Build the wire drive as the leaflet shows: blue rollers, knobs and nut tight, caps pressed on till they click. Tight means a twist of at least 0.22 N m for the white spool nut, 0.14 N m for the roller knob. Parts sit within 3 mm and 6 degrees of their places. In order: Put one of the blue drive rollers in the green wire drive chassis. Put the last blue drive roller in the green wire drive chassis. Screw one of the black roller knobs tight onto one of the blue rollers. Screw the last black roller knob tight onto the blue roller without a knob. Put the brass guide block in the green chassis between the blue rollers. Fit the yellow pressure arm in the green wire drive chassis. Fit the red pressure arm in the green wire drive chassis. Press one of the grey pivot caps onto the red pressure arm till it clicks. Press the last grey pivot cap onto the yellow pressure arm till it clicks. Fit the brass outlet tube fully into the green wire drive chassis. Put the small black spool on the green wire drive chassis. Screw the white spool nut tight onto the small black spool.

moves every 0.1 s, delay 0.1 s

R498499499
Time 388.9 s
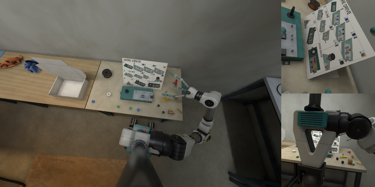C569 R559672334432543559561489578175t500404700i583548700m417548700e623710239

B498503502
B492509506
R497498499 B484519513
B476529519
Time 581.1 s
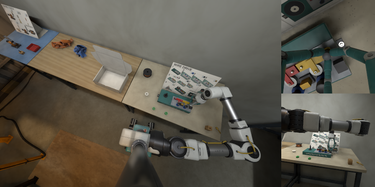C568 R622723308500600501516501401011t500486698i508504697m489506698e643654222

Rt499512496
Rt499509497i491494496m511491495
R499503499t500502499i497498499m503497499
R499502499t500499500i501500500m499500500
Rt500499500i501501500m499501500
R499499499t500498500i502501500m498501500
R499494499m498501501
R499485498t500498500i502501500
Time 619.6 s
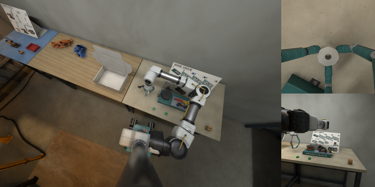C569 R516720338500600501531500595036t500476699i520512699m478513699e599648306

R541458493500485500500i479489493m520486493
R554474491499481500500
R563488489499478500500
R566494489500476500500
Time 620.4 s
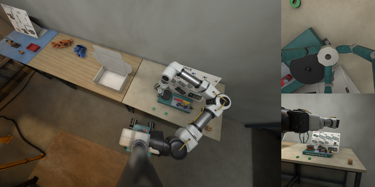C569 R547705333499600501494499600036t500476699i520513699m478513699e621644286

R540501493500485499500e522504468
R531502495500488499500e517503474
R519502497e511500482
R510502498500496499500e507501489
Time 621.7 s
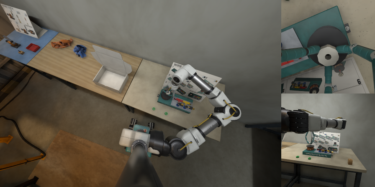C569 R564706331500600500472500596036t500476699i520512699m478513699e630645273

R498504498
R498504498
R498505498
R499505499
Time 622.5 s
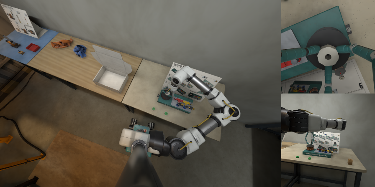C569 R563710330500600500472500596036t500476699i520512699m478513699e630647273

hold
hold
hold
R499501499500523500500i478487492m522486492
R499501499500547500500
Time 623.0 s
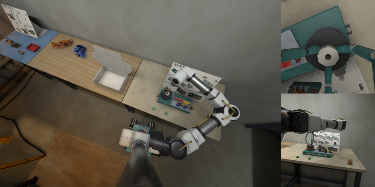C569 R563711330500600501473500596036t500476699i520512699m478513699e630647273

R498501500500567500500e501498498
R498501500500575500500
R498501500500578500500
R499501500500579500500t500516496i477488492m522485492
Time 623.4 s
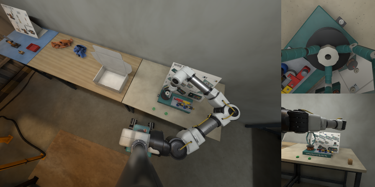C569 R563711331500600501527499596036t500476699i520512699m478513699e630647273

R499501500500580500500
R499501500500581500500e501497498
R499501500500581500500
R499501500500580500500
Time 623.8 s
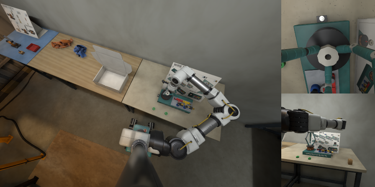C569 R563711331501600500589499545036t500476699i520512699m478513699e630647274

R499501499500580500500
R499501499500580500500
R500501499500581500500e503498495
R500501499500580500500
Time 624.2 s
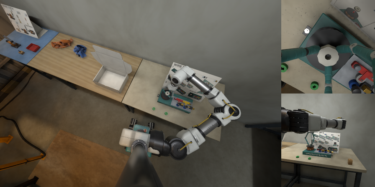C569 R564711331501600500593499464036t500476699i520512699m478513699e630645274

R500501499500580500500
R499501499500580500500
R499501499500581500500e503498495
R499501498500581500500
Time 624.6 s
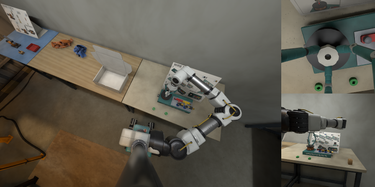C569 R564711331500600500535500406036t500476699i520512699m478513699e630645273

R499501498500581500500
R499501498500580500500
R499501498500580500500i476489492e502498496
R499501498500580500500
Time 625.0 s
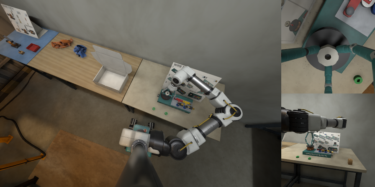C569 R564711331500600500453500412036t500476699i520512699m478513699e630644273

R498501498500580500500
R498501499500581500500e501496497
R498501499500581500500
R498501499500577500500
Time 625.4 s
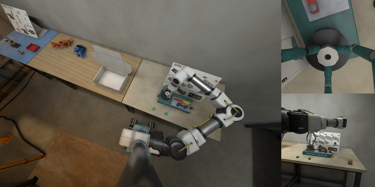C569 R564711330500600500403500475036t500476699i519512699m478513699e631642272

R498501499500557500500
R499501499500534500500
hold
hold
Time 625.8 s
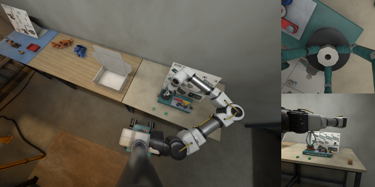C569 R564712331500600501409499540036t500476699i519512699m478513699e631642272

hold
hold
R499499499500500500500
hold
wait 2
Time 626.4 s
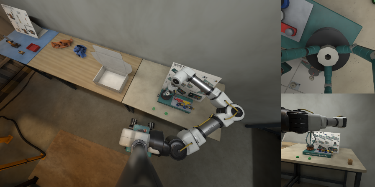C569 R564711330500600501411499545036t500476699i519512699m478513699e631642272

R499499499i478488492
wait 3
Rt500515496i479488492m522486492
R499500499t500507498i490494497m510493497
R499501499t500499500i500500501m500500501
Ri501501500m499500500
R499501499500495500500t500499500i501501500m499501500
R499501500500475500500t500498500i501501499m499501499
R499499500500452500500t500497500i502501500m498501500
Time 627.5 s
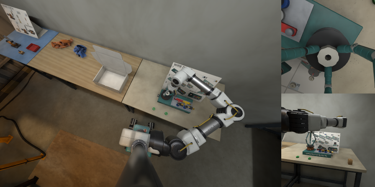C569 R564712330499600501410499543041t500474699i522514700m476514699e631642272

R499499500500433499500t500493500i508503500m494503500
R500499500500424499500m495502500e501503499
R499499500500420499500m497502500
R499498500500419500500t500499500
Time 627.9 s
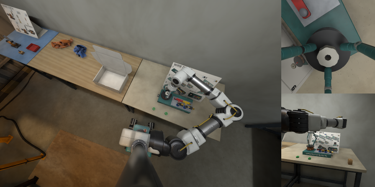C569 R564712330500600500403500478054t500467699i529517699m470517699e631643272

R499498500500418500500
R499499500500418500500e501504499
R499499500500418500500
R498499500500418500500
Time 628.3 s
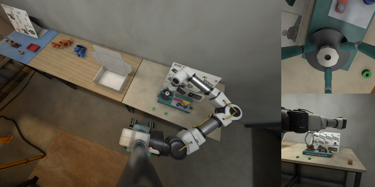C569 R564712331500600499454499411055t500466699i529517699m470517699e630645273

R498499500500418500500
R498499500500418500500e501502499
R498499499500418500500
R498499499501418500500
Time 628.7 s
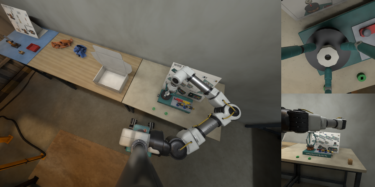C569 R564712331500600499538499407055t500466699i529517699m470517699e630646273

R498499499500418500500
R498499499500418500500
R498498499500418500500e501504499
R498499499500418500500
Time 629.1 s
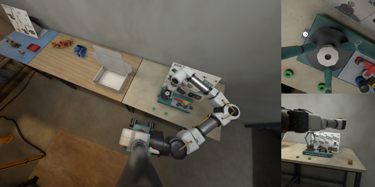C569 R564712331500600500595499469055t500466699i529517699m470517699e630647274

R499499499500418500500e502501497
R499499499500418500500
R499499499500418500500
R499499499500418500500
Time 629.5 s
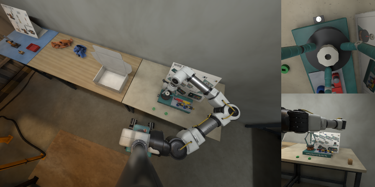C569 R564712331501600500585500552055t500466699i529517699m470517699e630647273

R499499499500418500500e502504497
R499499499500418500500
R499498499500418500500
R499498499500422500500e502503497
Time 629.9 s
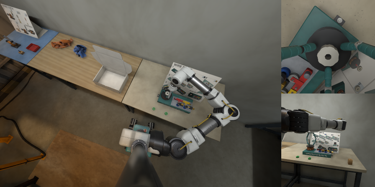C569 R564712331500600500516500599055t500466699i529517699m470517699e630648273

R499499499500442500500
hold
R498499499500485500500
hold
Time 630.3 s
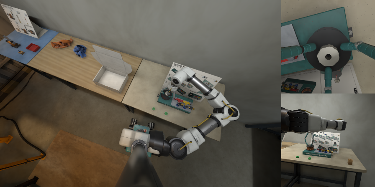C569 R564712330500600500458500591055t500466699i529517699m470517699e630648273

hold
hold
Rt500502500i498499500m502499500
Rt500504500i496497500m504498500
Rm504498500
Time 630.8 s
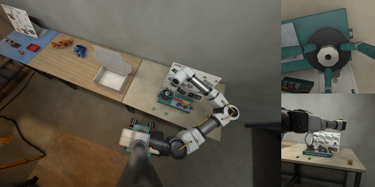C569 R563712330500600500455500589053t500468699i528517699m471517699e630648273

R499499500500501500500t500504500i496498500m504498500
Rt500504500i496498500m504497500
R499499499500505500500i496498500m504497500
R499499499500524499500t500504500i496498500m504498500
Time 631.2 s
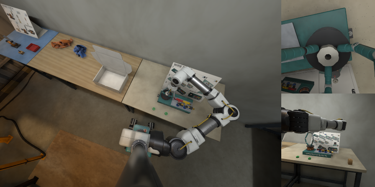C569 R563712331500600500456500590041t500473699i523513699m477513699e630648273

R499499499500547499500i499500500m499500500
R499499499500566499500t500502500i495498499m504497499e501497498
R498499499500576500500t500508498i486492496m513491496
R498499500500580500500t500511497i482490494m517490495
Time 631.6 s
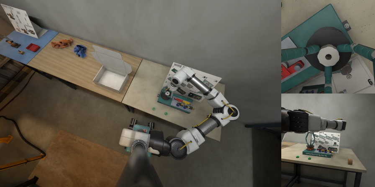C569 R564712330500600500501500600039t500475699i523513700m478513699e630648273

R498499499500581500500i482492494m515491495
R499499499500582500500t500512496i482491494m516490494e501496497
R499499499500582500500i481491494m517489494
R499498499501583500500t500513496i480490493m519489493
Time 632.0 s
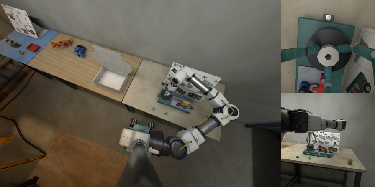C569 R564712331500600500576500565036t500476698i522512699m479512699e630648274

R499498499500583500500t500515496i478488492m521488493
R499498499500582500500t500516495i476488491m522487492
R499498499500582500500e501498498
R499498499500582499500
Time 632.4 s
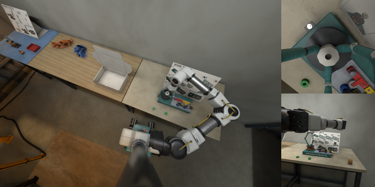C569 R564713331500600500599500484036t500476698i521512699m479512699e630647273

R499498499500583499500
R499498499500583500500e501496497
R499498499500583500500
R499498499500582500500
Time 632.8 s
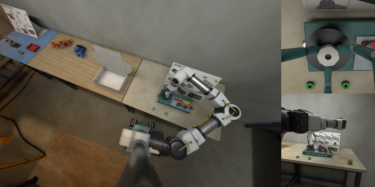C569 R564712330500600499551500414036t500476698i521512699m479512699e630646273

R499498499500582500500
R499498499500582500500e502497496
R499498499500582500500
R499498499500582500500
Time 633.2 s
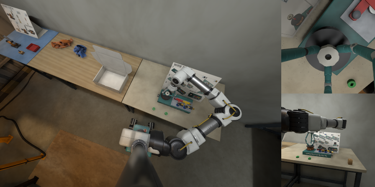C569 R564713331499600500467499405036t500476698i521512699m479512699e630645273

R498498499500583500500
R498498499500583500500e501495497
R498498499500583500500t500515496i477487492m522489492
R498498499500582500500
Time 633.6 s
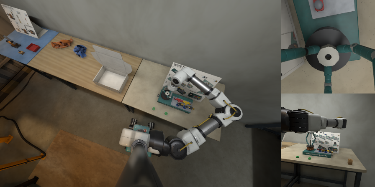C569 R564713331499600500407499464036t500476698i521512699m479512699e630644272

R498498499500578500500
R499498499500558500500
R499498499500535500500
hold
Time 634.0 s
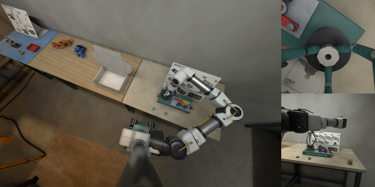C569 R564713331500600501407499538036t500476698i521512699m479512699e630643272

hold
hold
R498498499
hold
Rt500512497i482491494m516490495
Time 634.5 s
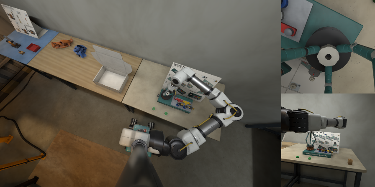C569 R564713331499600501411499546036t500476698i522512699m479513699e630643272

Rt500504499i494497498m506497498
Rt500499500i501500500m500501500
R498498499500499500500t500499500i501501500m499501500
R499498499500495500500t500499500i501501500m499501500
R499499499500475499500t500498500i502501500m499501500
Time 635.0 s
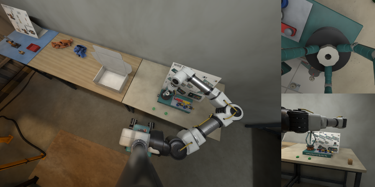C569 R563713331499600501411499545040t500473699i523512699m478513699e630643272

R499499499500452499500t500494500i506503500m495503500e501502499
R499499499500433499500t500493500i506504500m494503500
R499499499500423500500t500496501
R499499499500420500500e501502498
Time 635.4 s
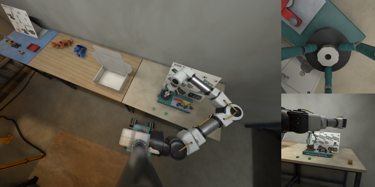C569 R564712331500600500400500509052t500467699i528516699m473516699e630643272

R499499499500419500500
R498499500500418500500m499500500
R498499500500418500500
R499499500500418500500t500499500
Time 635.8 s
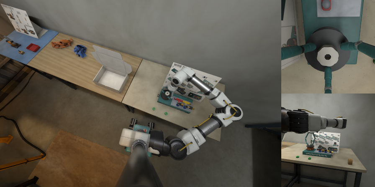C569 R564712331499600500427499431055t500466700i530517699m471517699e630644272

R499499499500418500500e501504499
R499498499501418500500
R499499499501418500500
R499499499501418500500e501502498
